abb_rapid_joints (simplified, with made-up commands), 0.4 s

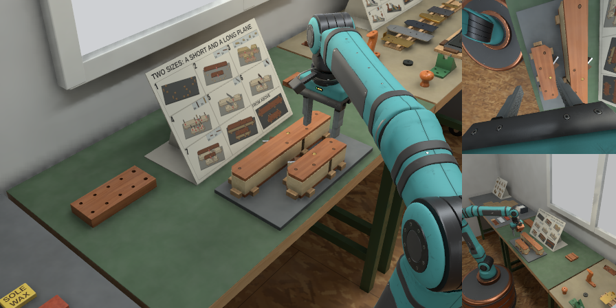R joints 69 -20 110 0 90 51, 202 -362 1033, 0 0 -100, 87 -50 0, 66. Base. Camera 183 705 1730, 17 -79 -60, -98 -21 -1
MoveAbsJ [68.7,-20.0,110.2,0.0,89.8,51.3], v10, fine, tool0;
g_MoveTo 66.5;
Set_base [0.0,0.0,0.0];

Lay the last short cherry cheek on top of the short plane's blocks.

Stop;
